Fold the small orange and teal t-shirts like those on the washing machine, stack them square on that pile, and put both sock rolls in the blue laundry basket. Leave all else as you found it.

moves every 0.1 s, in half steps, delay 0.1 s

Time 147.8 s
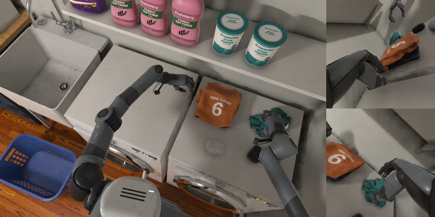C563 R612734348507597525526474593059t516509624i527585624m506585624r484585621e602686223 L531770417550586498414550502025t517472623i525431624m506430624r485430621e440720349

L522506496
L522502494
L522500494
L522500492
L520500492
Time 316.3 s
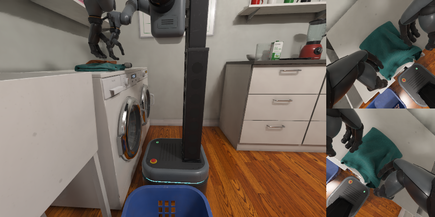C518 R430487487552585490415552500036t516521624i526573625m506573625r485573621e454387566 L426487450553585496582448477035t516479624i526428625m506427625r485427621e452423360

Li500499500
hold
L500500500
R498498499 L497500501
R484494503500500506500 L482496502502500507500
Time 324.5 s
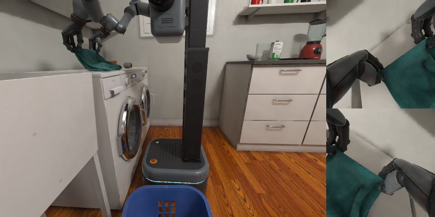C518 R392483494494599490401495513004t517540622i525559625m506560624r487554621e451395570 L385484453497599511597506477001t518459621i525440625m506441624r487448621e452430360

hold
R500500500499500502500
hold
hold
R501482503501498503500e508486501 L502484501501500503500
R499466502502498507500e514480503 L502466501502498507500
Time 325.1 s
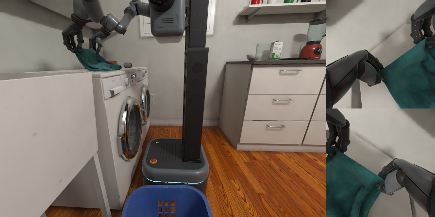C518 R392483494493599490401494513004t517540622i525559625m506560624r487554621e451395570 L386484453497599511597506477001t518459621i525440625m506441624r487448621e452430360

R499450502500498511500e522480510 L503450503502498511500
R501440504502496513500e526480516 L504440506504498512500
R497436508502496513500e530478517 L502434507504498514500
R495436509501496515500e530480517 L501436509502498513500
R492440512501496515500e530486517 L500440511503496516500i498523490
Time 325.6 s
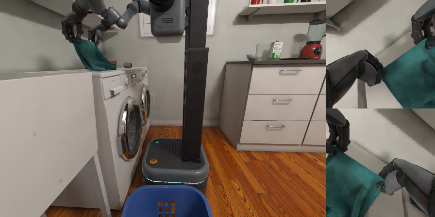C518 R391470495484598491402484510003t517540622i525559625m506560625r487554621e458389573 L386470454487598514597516480001t518458621i525440625m506441624r487448621e453426359

R491440514503498516500e529488519 L495438513504496518500
R488442517502498518500e531492520 L492442516503498516500
R482440521502496520500e533494522 L488440521502498518500
R481442525500496519500 L485442524504498518500
R482446528500498517500 L484446528504498518500
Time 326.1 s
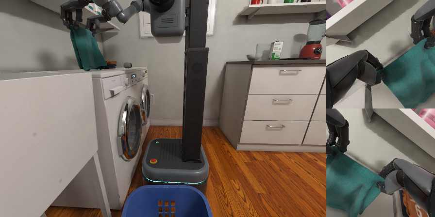C518 R387451500466594492406467507003t518540622i525560625m506561625r487554621e468387580 L383452459470594516593533483001t518458621i525440625m506441624r487448621e450423361

R480450531502498518500 L485450531502498518500t504471485
R480450531502498520500 L484450533503498520500m500511495
R483454536502498520500i498478490 L485454535503498520500
R486456540501498522500t504530484 L489458538503498520500m500512495
R487460544499498521500 L488460545504498518500e464502536
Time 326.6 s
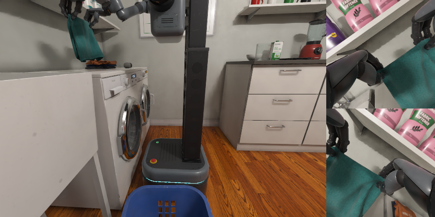C518 R382439508452588493412453505003t518541622i525560625m506561625r487554621e475389585 L378439467455587518587548486001t518457621i525440625m506441625r487448621e444424367

R485462548500498519500 L489462549504500518500r500501500e465496539
R486464552502498520500 L488464551502500520500
R488468553502500520500m500487494 L488466551502498520500
R490474547501500515500 L490472545503498516500
R492482535500498511500 L494482536502500511500i498524489
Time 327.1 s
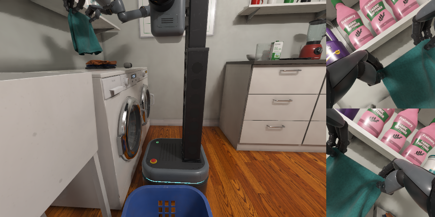C518 R378428521437577493422437503003t518541622i525560625m506561625r487554621e486394592 L375429480440578519577563489000t517457621i525440625m506440625r487448621e434424379

R496490518 L498492518502500507500
R499496504499500504500i498477490
hold
Rr500498500
hold
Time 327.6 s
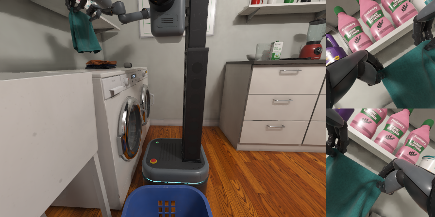C518 R376426526433574492426433503003t518541621i525560625m506561625r487554621e489396593 L374426485436574520574567490000t517457621i525440625m506440625r487448621e431425383

hold
L500498500
R502498501 L497498501
hold
hold
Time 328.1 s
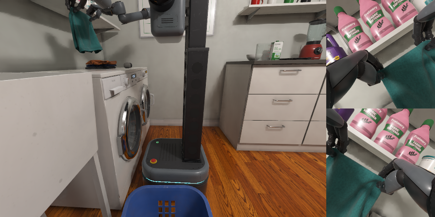C518 R376426526433574492426433503003t518541621i525560625m506561625r487553622e490396593 L373426485436574520574567490000t517457621i525440625m506440625r487448621e431425384

L502500501
R500500500
hold
hold
hold
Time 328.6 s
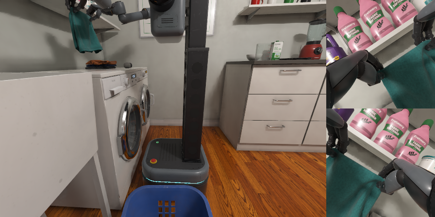C518 R376426526433574492426433503003t518541621i525560625m506561625r487553622e490396593 L373426485436574520574567490000t517457621i525440625m506440625r487448621e431425384

hold
hold
hold
hold
hold
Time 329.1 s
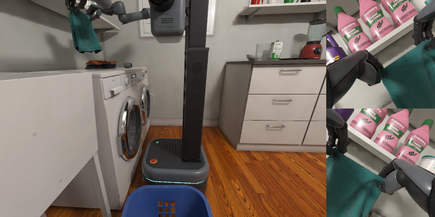C518 R376426526433574492426433503003t518541621i525560625m506561625r487553622e490396593 L373426485436574520574567490000t517457621i525440625m506440625r487448621e431425384

hold
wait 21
B499500502
B493500507
B485500516
B476499526
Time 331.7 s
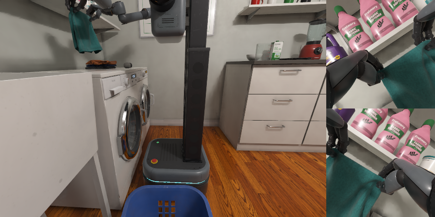C518 R377426523433574491426433502003t518541621i525560625m506561625r487553622e490396593 L375427483436574518574566491000t517457621i525440625m506440625r487448621e436425382

R508494494 L508494494 B466499536
B458498542
B452498548
L504498499 B446497555
B440497559
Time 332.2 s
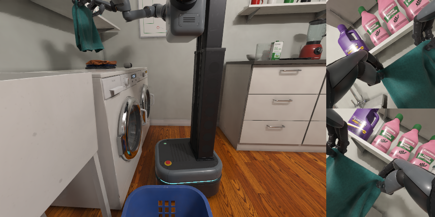C518 R392426501435574481427433491003t518541622i525560625m506561625r487553622e493396587 L396426460433574509574567502000t517457621i525440625m506440625r487448621e465425371

B435496564
R506496500 B434496566
R504498499 B432496568
Lt505472485 B430496568
B431495569
